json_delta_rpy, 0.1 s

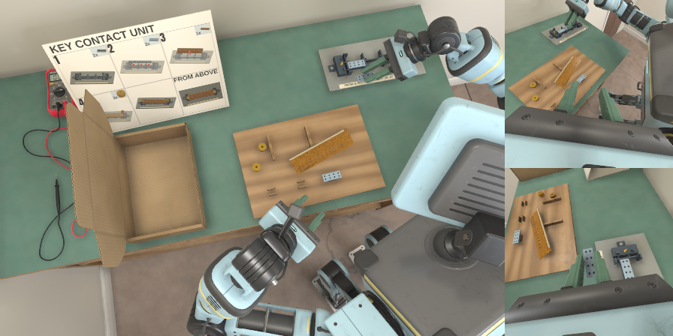R 593 -213 110, 26 67 -69, 94 -35 2, 19. L 367 185 267, 14 -78 -61, -98 -18 0, 40. Base. Camera 353 355 1049, 20 -14 -97, -55 -83 1

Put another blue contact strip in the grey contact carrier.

{"right": {"position": {"x": 11.6, "y": -22.2, "z": -4.5}, "rotation": {"roll": -0.2, "pitch": 0.3, "yaw": -0.2}, "grip": 0.16}}
